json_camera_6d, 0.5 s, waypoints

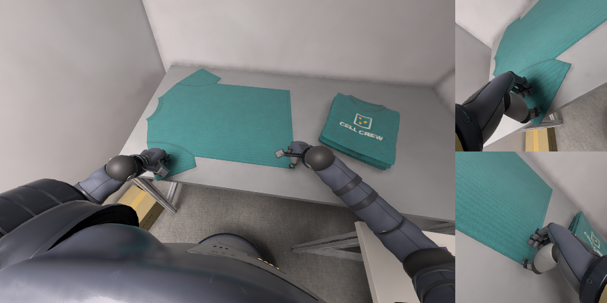R 255 35 696, 0 54 84, 15 -84 53, 34, tips 15 22 124, 21 71 125, 4 71 125, -12 72 122, -27 74 109. L -252 65 677, 0 53 85, -15 84 -53, 34, tips 15 -23 124, 21 -71 126, 3 -71 125, -12 -72 122, -28 -74 109. Base. Head 17 57. Camera 621, 0 -54 -84
{"right": {"position": [0.255, 0.035, 0.696], "rotation": [-0.989, -0.124, 0.082, 0.149, -0.836, 0.529], "gripper": 0.034, "thumb": [0.015, 0.022, 0.124], "index": [0.021, 0.071, 0.125], "middle": [0.004, 0.071, 0.125], "ring": [-0.012, 0.072, 0.122], "little": [-0.027, 0.074, 0.109]}, "left": {"position": [-0.252, 0.065, 0.677], "rotation": [0.989, 0.129, -0.079, -0.151, 0.836, -0.528], "gripper": 0.034, "thumb": [0.015, -0.023, 0.124], "index": [0.021, -0.071, 0.126], "middle": [0.003, -0.071, 0.125], "ring": [-0.012, -0.072, 0.122], "little": [-0.028, -0.074, 0.109]}, "base": [0.000, 0.000, 0.000], "head": [0.299, 1.001]}

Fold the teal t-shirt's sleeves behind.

{"right": {"position": [0.255, 0.037, 0.699], "rotation": [-0.989, -0.123, 0.083, 0.148, -0.832, 0.534], "gripper": 0.035, "thumb": [0.015, 0.022, 0.125], "index": [0.021, 0.073, 0.125], "middle": [0.004, 0.072, 0.126], "ring": [-0.012, 0.072, 0.122], "little": [-0.027, 0.074, 0.109]}, "left": {"position": [-0.252, 0.066, 0.680], "rotation": [0.989, 0.127, -0.079, -0.150, 0.833, -0.532], "gripper": 0.027, "thumb": [0.015, -0.026, 0.124], "index": [0.021, -0.068, 0.125], "middle": [0.004, -0.069, 0.124], "ring": [-0.012, -0.064, 0.122], "little": [-0.028, -0.066, 0.109]}, "base": [0.000, 0.000, 0.000], "head": [0.296, 1.001]}
